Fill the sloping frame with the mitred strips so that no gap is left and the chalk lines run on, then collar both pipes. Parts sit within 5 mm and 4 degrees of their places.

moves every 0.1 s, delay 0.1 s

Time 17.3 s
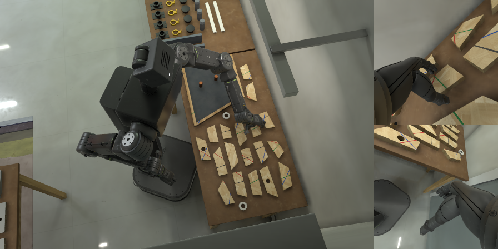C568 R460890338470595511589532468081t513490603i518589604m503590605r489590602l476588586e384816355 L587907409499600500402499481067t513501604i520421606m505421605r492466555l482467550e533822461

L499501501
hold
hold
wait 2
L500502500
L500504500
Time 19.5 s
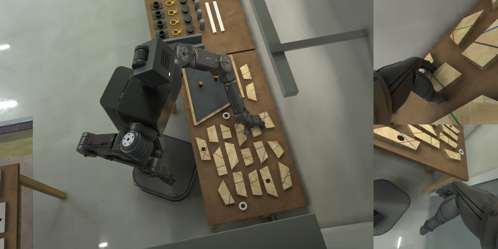C568 R460890338469595511589532468081t513490603i518589604m503590605r489590602l476588586e384816355 L587909409500600500402500481058t513496604i519424606m505426605r492466555l482467550e532824460

L499498500t500495500i500504500m500505500
Lt500495500i500504500m500505500
Lt500496500m500505500
Lt500501500i500504500m500501500
Li500504500
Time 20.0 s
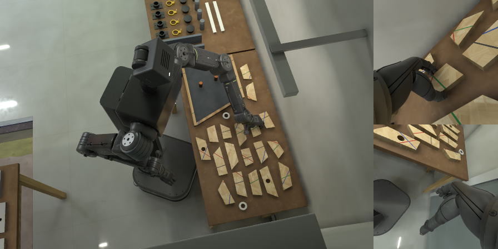C568 R460890338470595511589532468081t513490603i518589604m503590605r489590602l476588586e384816355 L586909409500600500402500481048t513491605i519430606m505432606r492466555l482467550e532823460

Li500504500m500499500
Li500501500
Lt500487499i500505499m500506498r500500499l501500499
Lt502473495i499511498m500513497r500500497l501500498
Lt503463490i499517497m500518495
Li499518497l500500498
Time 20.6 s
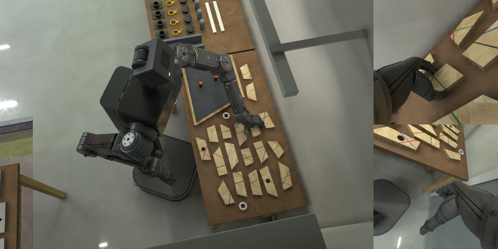C568 R460890338470595511589532468081t513490603i518589604m503590605r489590602l476588586e384816355 L586909409500600500402500481044t513490604i520433605m505433605r492466554l482467549e532823460

L499492501500503500500t503464489i499520496m499519495r500500498l500500498
L497477505500508502500r500500498
L496465511500517506500r500500498l501500498
L493464519500527510500
L491472525501536514500r500500498l500500498
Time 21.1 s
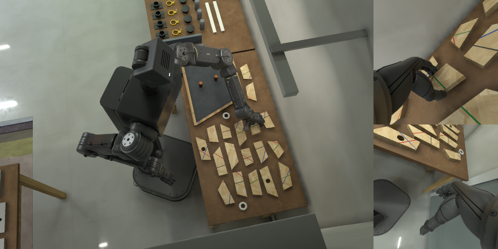C568 R460890338469595511589532468081t513490603i518589604m503590605r489590602l476588586e384816355 L585900412494600501400494498043t513489605i520433605m505433605r492466551l483467546e534816470

L489484529503543516500e509459533
L488492531504547516500e511462522
L488497531506549514500r500499498l500499498
L488498532507550511500
L487499532508550509500
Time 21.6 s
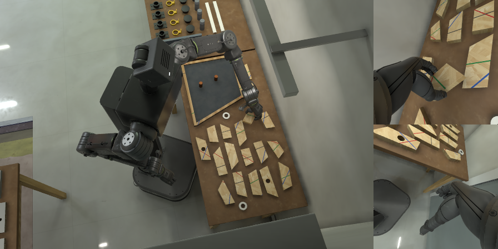C568 R460890338469595511589532468081t513490603i518589604m503590605r489590602l476588586e384816355 L580896424478596516420473554043t513489605i520433605m505433605r492466548l482466544e537803479

L486499532507550507500
L485499532506550504500r499499499l500499500
L485499533504551502500
L484499533502551501500
L483499534500550501500
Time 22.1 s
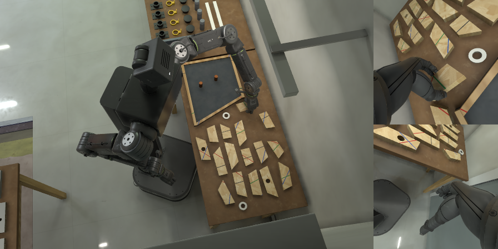C568 R460890338469595511589532468081t513490603i518589604m503590605r489590602l476588586e384816355 L574896439493593537481462590043t513489605i520433605m505433605r491465547l482465543e537797483

L483499534498550501500
L484499535495550502500
L484499535493551504500e491497511
L486498536492551506500e493498508
L486499535491551508500e497500503
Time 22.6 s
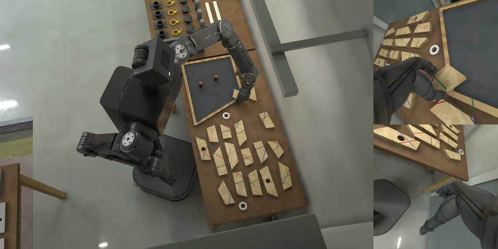C568 R460890338470595511589532468081t513490603i518589604m503590605r489590602l476588586e384816355 L568896454516595527550468581043t513489605i521433605m505433605r491465547l482465543e532796490

L487499534492548509500e500503499
L489499531493545511500
L491501527495539510500
L493505521497531509500
L495509514499522507500
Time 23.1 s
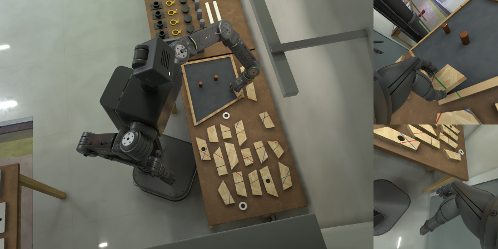C568 R460890338470595511589532468081t513490603i518589604m503590605r489590602l476588586e384815355 L563896467513599504593486533043t513489605i521433605m505433605r491465547l482465543e532797490

L496511508500513504500t504463488r500499500
L498510504501507502500
hold
L499502500
hold
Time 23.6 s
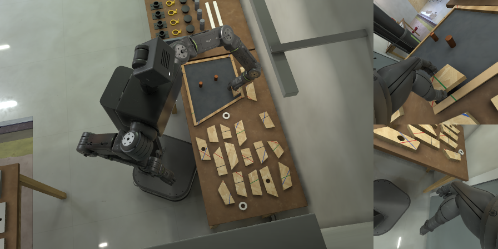C568 R460890338469595511589532468081t513490603i518589604m503590605r489590602l476588586e384815355 L562900470509600502598491518043t514489605i521433605m505433605r491464547l482465543e534801485

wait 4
L500499497500500501500
L501499495501500503500
L502499493502500504500
L502499492502501504500
hold
